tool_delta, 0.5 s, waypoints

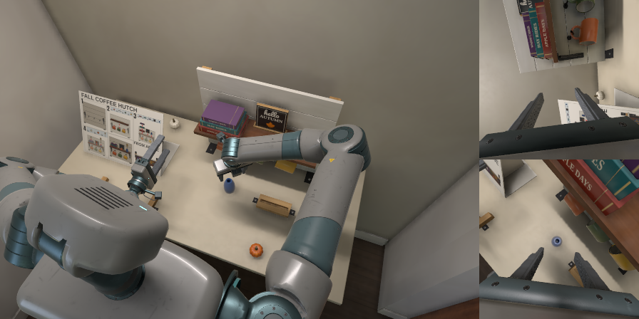R -50 1011 617, -6 96 27, 93 -4 35, 78. L -315 951 713, 35 0 94, 0 100 0, 80. Base. Camera 1200, -2 83 56, 100 2 0

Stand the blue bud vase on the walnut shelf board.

R494487576498504522500 L500500500500500500500 B500500500
